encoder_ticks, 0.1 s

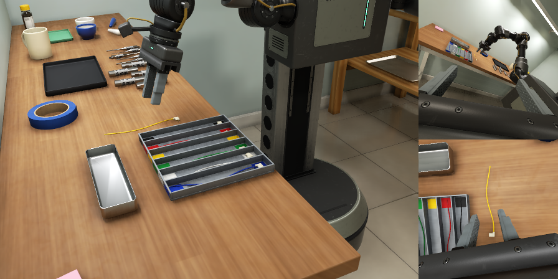R joints 11 130 -23 118 -68 11 12, 295 -660 75, 5 -33 -94, -99 -17 0, 36. L joints 75 27 -31 97 -64 39 -82, 486 44 269, -28 -96 -7, -90 24 36, 110. Torso joints 544. Camera 1101 -839 436, -80 31 -51, 38 92 -4
2176,3524,1789,3385,1275,2175,2179,36,2907,2359,1695,3151,1317,2492,1119,110,544

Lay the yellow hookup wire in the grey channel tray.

2177,3518,1785,3390,1278,2166,2178,36,2907,2359,1695,3151,1317,2492,1120,110,544
